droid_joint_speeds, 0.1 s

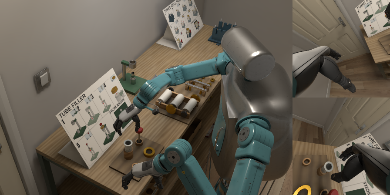R joints 67 15 -62 97 36 -85 46, 530 3 169, -1 2 -100, 94 35 0, 60, tips 15 9 125, 21 84 125, 4 84 125. L joints 35 63 2 127 64 -100 32, 431 369 284, 0 0 -100, -100 0 0, 96, tips 15 12 123, 21 -106 124, 4 -106 125. Torso joints 328. Base. Camera 379 1059 1248, 5 -77 -64, -100 -8 1

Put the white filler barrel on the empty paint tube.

[-0.07, -0.06, -0.09, -0.17, 0.05, 0.34, -0.37, 0.38, 0.000, 0.000, 0.000, 0.000, 0.000, 0.000, 0.000, 0.000, 0.000, 0.00, 0.00, 0.00, 0.00, 0.00, 0.00, 0.00, 0.00, 0.000, 0.000, 0.000, 0.000, 0.000, 0.000, 0.000, 0.000, 0.000, 0.000, 0.000, 0.000, 0.00]
